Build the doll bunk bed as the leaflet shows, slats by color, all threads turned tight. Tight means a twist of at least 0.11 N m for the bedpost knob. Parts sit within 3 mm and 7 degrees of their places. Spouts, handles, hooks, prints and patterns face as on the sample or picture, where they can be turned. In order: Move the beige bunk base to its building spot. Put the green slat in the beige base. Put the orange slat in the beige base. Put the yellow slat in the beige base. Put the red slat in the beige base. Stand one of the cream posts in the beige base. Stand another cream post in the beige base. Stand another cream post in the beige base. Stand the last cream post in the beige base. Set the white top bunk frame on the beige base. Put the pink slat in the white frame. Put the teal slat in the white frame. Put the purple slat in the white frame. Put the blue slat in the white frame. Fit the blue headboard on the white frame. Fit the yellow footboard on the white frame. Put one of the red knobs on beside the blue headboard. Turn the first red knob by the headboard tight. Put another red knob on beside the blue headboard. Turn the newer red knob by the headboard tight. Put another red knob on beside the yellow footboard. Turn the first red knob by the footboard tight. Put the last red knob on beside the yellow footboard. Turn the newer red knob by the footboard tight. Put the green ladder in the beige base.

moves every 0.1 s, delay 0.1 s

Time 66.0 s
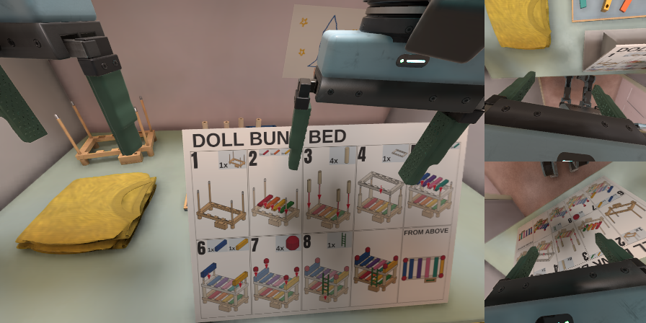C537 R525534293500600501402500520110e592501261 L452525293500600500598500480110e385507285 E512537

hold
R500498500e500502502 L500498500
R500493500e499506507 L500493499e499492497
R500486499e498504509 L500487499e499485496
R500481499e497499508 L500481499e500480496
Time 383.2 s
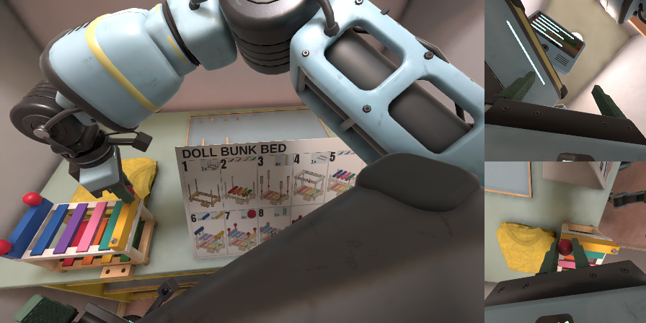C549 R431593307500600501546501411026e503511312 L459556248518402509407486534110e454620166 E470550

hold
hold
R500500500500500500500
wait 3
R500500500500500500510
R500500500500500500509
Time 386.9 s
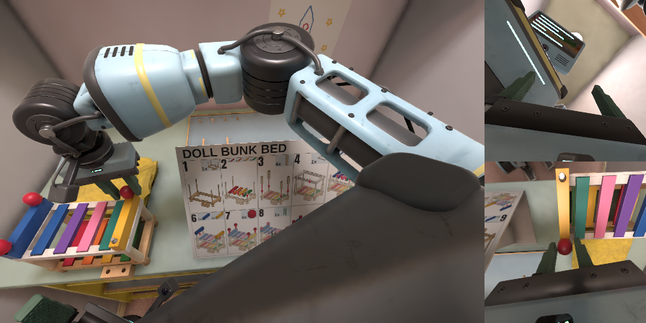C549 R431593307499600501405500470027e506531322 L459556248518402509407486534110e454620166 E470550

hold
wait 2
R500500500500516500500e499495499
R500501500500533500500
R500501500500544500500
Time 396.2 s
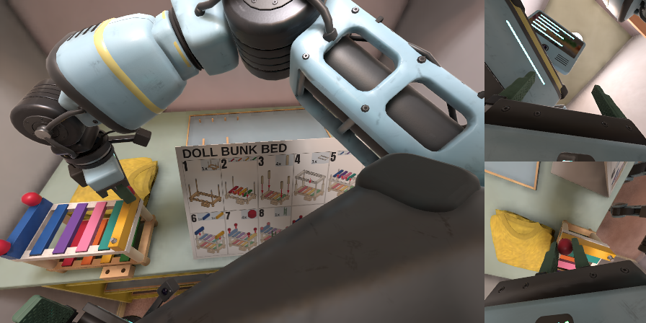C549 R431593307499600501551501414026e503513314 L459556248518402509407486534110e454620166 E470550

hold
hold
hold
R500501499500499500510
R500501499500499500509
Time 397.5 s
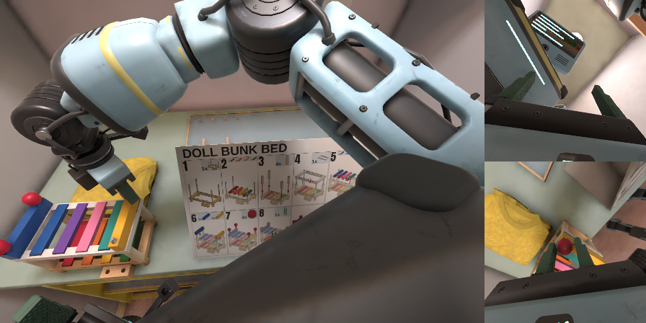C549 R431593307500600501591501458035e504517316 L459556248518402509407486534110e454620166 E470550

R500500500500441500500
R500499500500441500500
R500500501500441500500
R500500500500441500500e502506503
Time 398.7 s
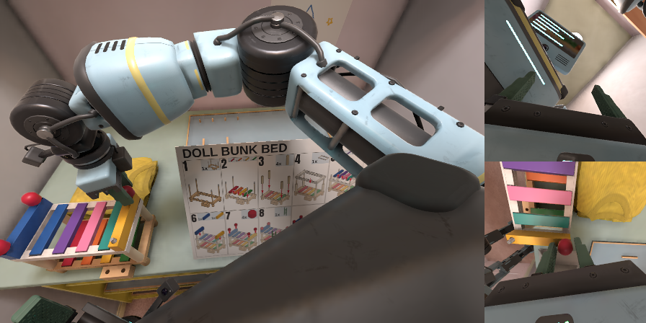C549 R431593307499600501442498582035e506528321 L459555247518402509407486534110e454620166 E470550

R500500500500441500500
R500500500500441500500
R500500500500447500500e499501500
R500500500500456500500
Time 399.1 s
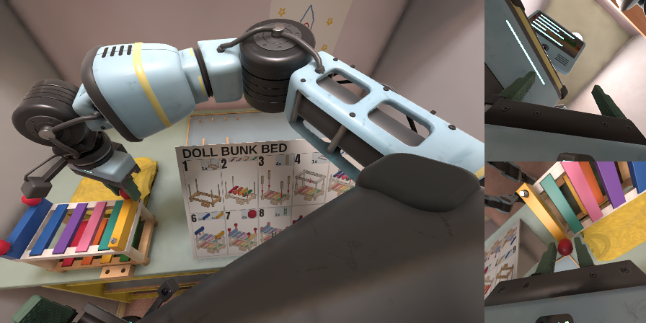C549 R431593307499600501400499509035e506530321 L459555247518402509407486534110e454620166 E470550

R500500500500468500500
R500500500500481499500
R500500500500491500465
R500500500500496500500
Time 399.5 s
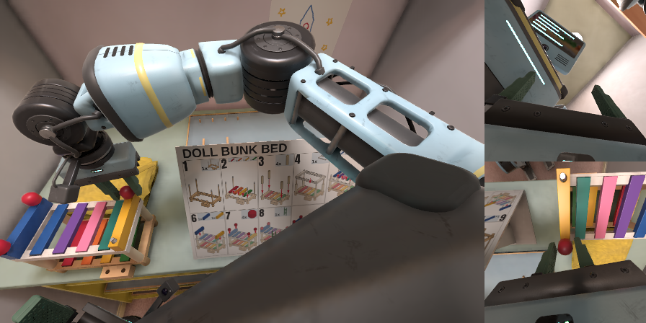C549 R431593307500600501405500468035e506530321 L459556247518402509407486534110e454620166 E470550

hold
hold
hold
hold
R500500500500516500500
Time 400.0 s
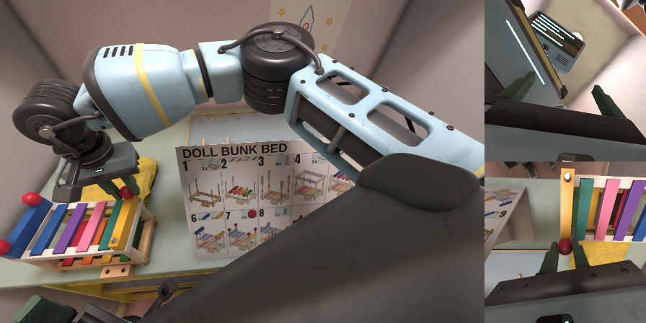C549 R431593307499600501406500466026e506530321 L459556247518402509407486534110e454620166 E470550

R500501500500533500500
R500501500500544500500
R500501500500550500500
R500501500500553500500
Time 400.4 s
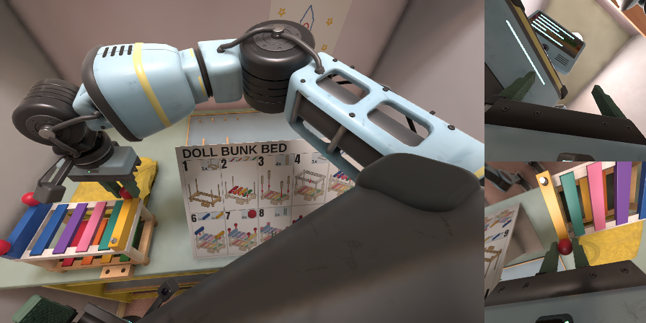C549 R431593307499600501401499516026e506529321 L459556247518402509407486534110e454620166 E470550

R500501500500554500500
R500501500500554500500e499493498
R500501500500554500500
R500501500500554500500
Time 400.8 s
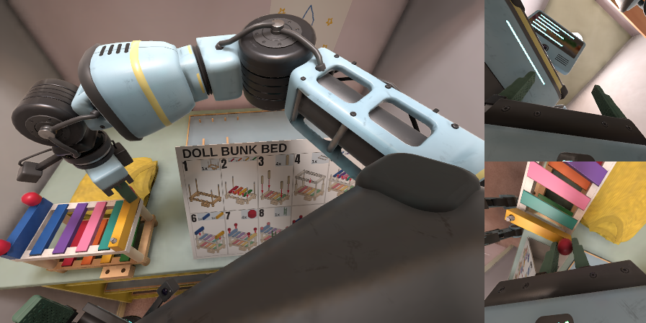C549 R431593307499600501443499582026e506527320 L459556248518402509407486534110e454620166 E470550

R500501500500554500500
R500501500500554500500
R500501500500554500500
R500501500500554500500e499491497
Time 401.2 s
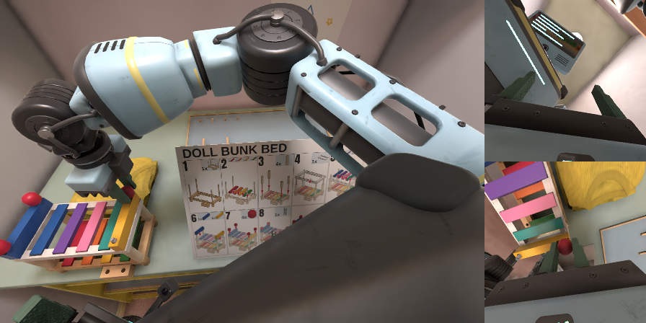C549 R431593307500600501519499598026e505525320 L459556248518402509407486534110e454620166 E470550

R500501500500554500500
R500501500500554500500
R500501500500554500500
R500501499500554500500
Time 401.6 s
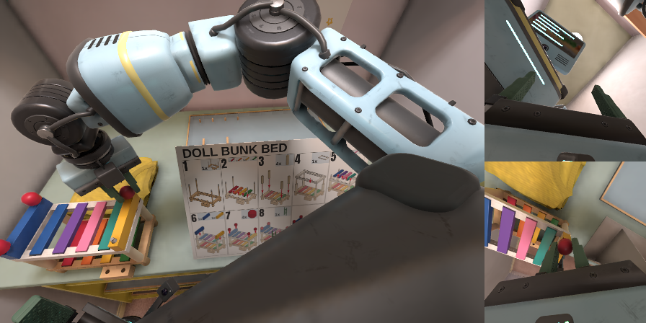C549 R431593307500600501584500554026e505521318 L459555247518402509407486534110e455620166 E470550

R500501499500554500500
R500501499500554500500
R500501500500553500500e498488494
R500501500500545500500
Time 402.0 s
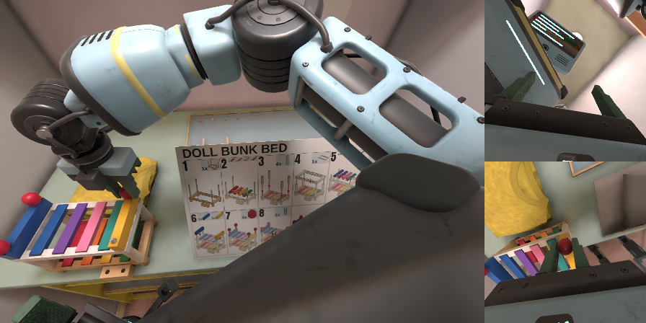C549 R431593307499600501597501478026e504517316 L459555247518402509407486534110e454620166 E470550

R500501499500536500500
R500502499500527500500
R500501500500519500500
R501501500500511499500
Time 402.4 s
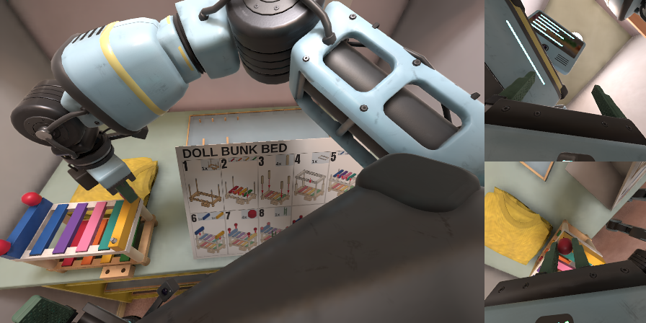C549 R430593307499600501576501435026e504515315 L459556247518402509407486534110e455620166 E470550

R501501500500506500500
R500501500500504500500
R500501501500503500500
R500501501500503500500
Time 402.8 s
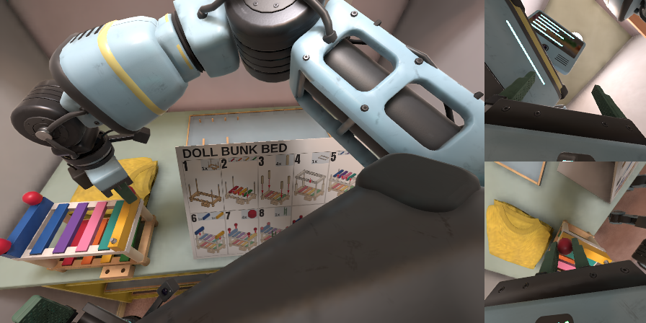C549 R431593307499600501570501428026e504514315 L459556247518402509407486534110e454620166 E470550

R500500500500500500500
hold
hold
hold
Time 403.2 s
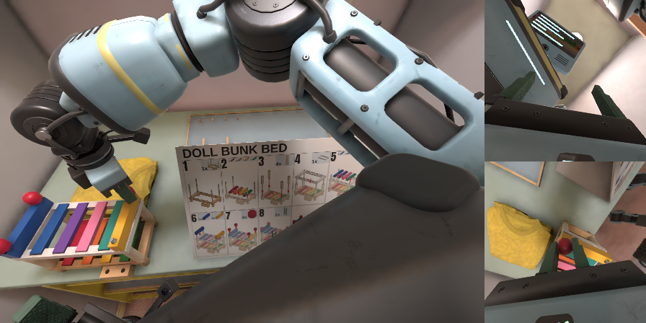C549 R431593307499600501569501428026e504514315 L459555247518402509407486534110e455620166 E470550

hold
R500500500500499500510
hold
hold
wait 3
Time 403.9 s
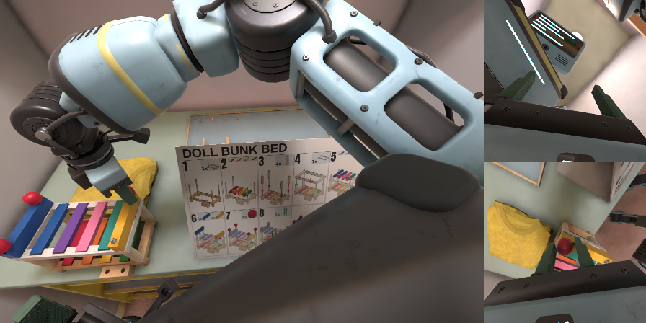C549 R431593307499600501570501428036e504514315 L459555247518402509407486534110e454620166 E470550

R500487501500499500500
R502474503500498500500
R509467512500494500500
R517470523500488500506
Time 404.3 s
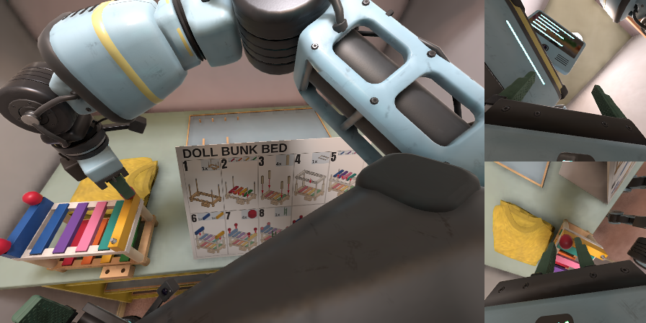C549 R432584309499600501573501431036e507510316 L459556247518402509407486534110e455620166 E470550

R525483537500481500500
R533500547500476499500
R536512551500474499500
R537515552500473500500
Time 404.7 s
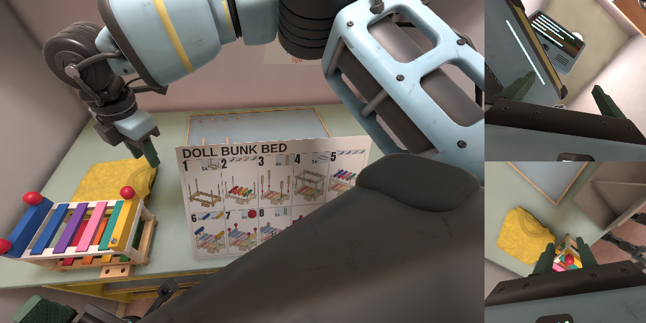C549 R445582327500600501591501458042e521512325 L459556247518402509407486534110e454620166 E470550

R537516552500473500500
R537516552500473500500
R538517550500473500500e531514513
R540517548500472500500
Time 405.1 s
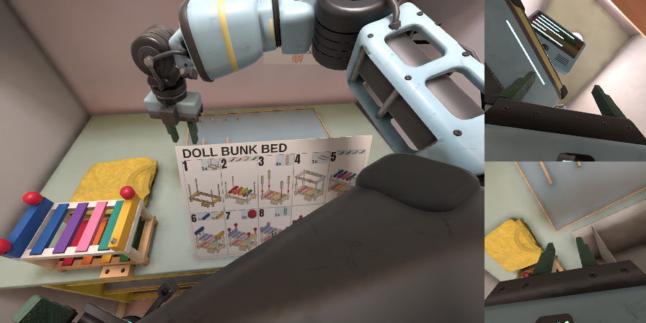C549 R461589350500600501600500497042e535519332 L459556248518402509407486534110e454620166 E470550

R543517545501471500500
R547518541500471500500
R550517537500470500500
R553517533501470500500
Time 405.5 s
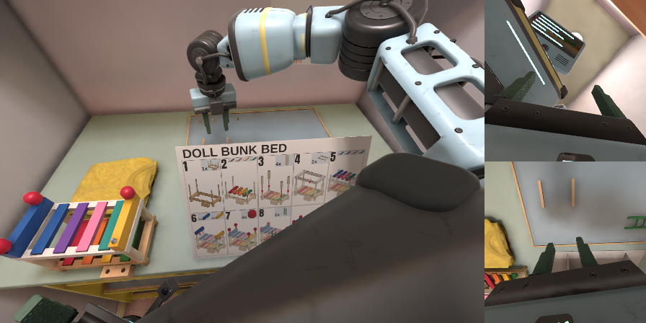C549 R482597368500600501592500540042e550526336 L459556248518402509407486534110e454620166 E470550

R556517527501470500500
R558518522500469499500e542508498
R560518516500470499500e542508496
R561517511500471500500e547509492
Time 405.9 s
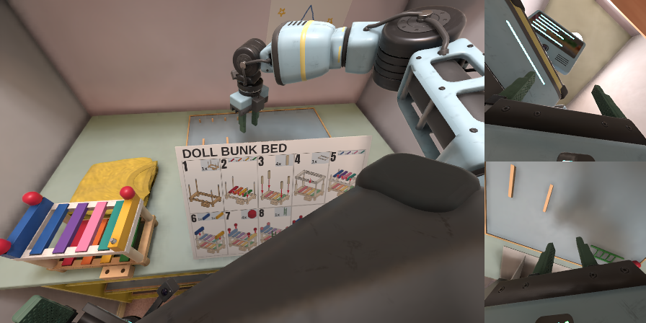C549 R507605378501600501566499576042e568530336 L459555247518402509407486534110e455620166 E470550

R562516507500471500500e547508489
R563517502500471500500e547509486
R563516499500472500500e546509483
R563515497500473500500
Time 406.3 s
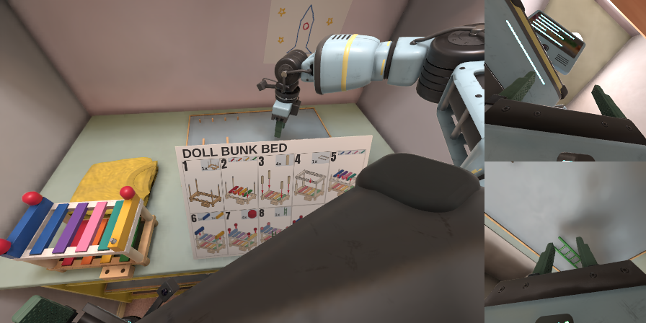C549 R534612379500600501529499596042e589534330 L459555247518402509407486534110e454620166 E470550

R563516496500473500500
R563517495500473499500
R562516495500474499500
R558514496500475500500
